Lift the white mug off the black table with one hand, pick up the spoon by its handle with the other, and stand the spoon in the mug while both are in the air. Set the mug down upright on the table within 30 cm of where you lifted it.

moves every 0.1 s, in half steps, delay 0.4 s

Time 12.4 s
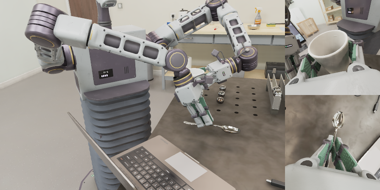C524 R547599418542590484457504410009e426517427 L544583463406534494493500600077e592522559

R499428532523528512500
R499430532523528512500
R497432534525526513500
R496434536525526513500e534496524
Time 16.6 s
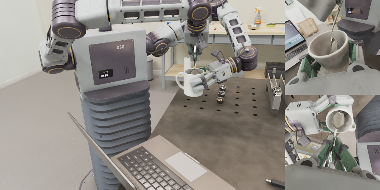C524 R548557469511581558402500519009e440513438 L544583463406534494493500600077e592522558

R496506500
R496500500
hold
hold
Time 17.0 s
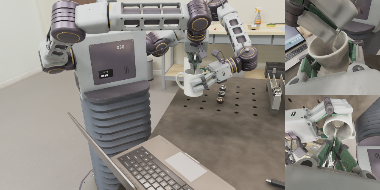C524 R548565467511581558402500519009e440516435 L544583462406534494493500600077e592522558

hold
R494482495e505496507
R491466487500500500505e505492509 L496496500
R488452479 L491498487
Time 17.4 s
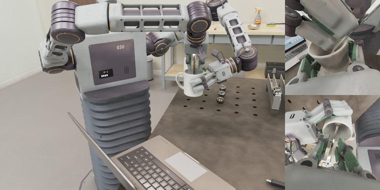C524 R548566467511581558402500520028e439517435 L544583463406534494493500600077e592522558

R483442472500500500511 L485500470
R470438475 L477502453
R455442483500498500509 L472504443
R442450494e456476494 L472506441
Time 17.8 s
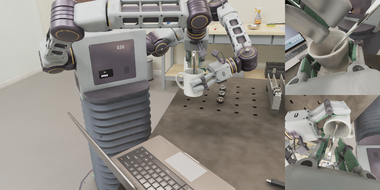C524 R547561465511581558402499520030e439515436 L544583462406534494493500600077e592522558

R434456501500500500510e444472492 L472508441
R431464507 L473510445
R435470509500500500504 L475518447
R451476507 L480528456
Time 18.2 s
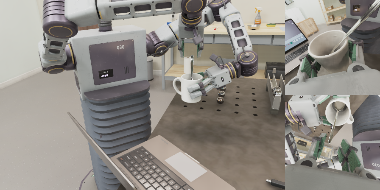C524 R540549460511581558402500519049e434512435 L539585451406534495494499600077e592521547

R467484505 L483538466e492514443
R483492504 L492544481
L498544496
L500536504
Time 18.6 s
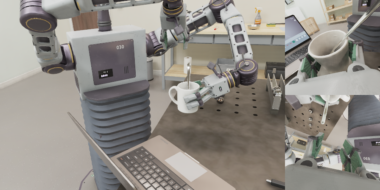C524 R526542461512581558402500520060e420506433 L534589438406534495494499600077e590520532

L498526504
R494498501 L496518502
L496512500
L498504500
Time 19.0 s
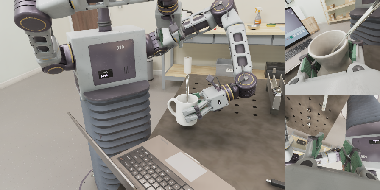C524 R524541461512581558402500520060e416505432 L533600435406534494493500600077e590524524

hold
hold
hold
hold
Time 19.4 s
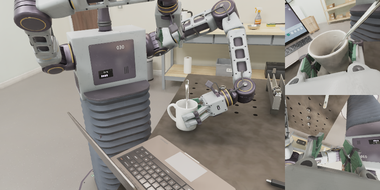C524 R524541461511581558402500520060e416505432 L533604435406534494493500600077e590527522

L496498502500500500535
hold
hold
hold
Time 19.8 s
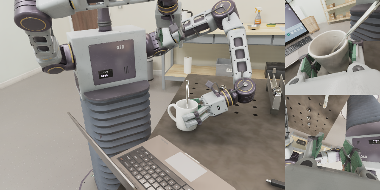C524 R524541461511581558402500520060e416505432 L533604435406534494493500600077e590527522

hold
hold
L500496502
L514492503
